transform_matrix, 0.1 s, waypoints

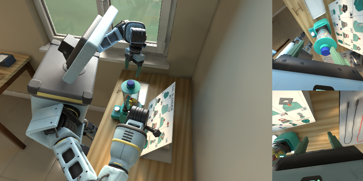R 375 -253 252, 0 1 -100, -24 -97 -1, 66. L 360 117 378, -15 -12 -98, 60 -80 1, 90. Base. Camera 337 -618 1005, 4 68 -74, 100 -5 1
right matrix: 0.970 -0.242 0.002 0.375 -0.242 -0.970 0.005 -0.253 0.001 -0.006 -1.000 0.252; gripper: 0.066
left matrix: 0.785 0.602 -0.146 0.360 0.590 -0.799 -0.119 0.117 -0.188 0.008 -0.982 0.378; gripper: 0.090
base: 0.000 0.000 0.000

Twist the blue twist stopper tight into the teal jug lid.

right matrix: 0.970 -0.243 0.005 0.374 -0.243 -0.970 -0.003 -0.253 0.006 0.002 -1.000 0.252
left matrix: 0.790 0.601 -0.124 0.364 0.593 -0.799 -0.100 0.145 -0.160 0.005 -0.987 0.370
base: -0.001 0.000 0.000
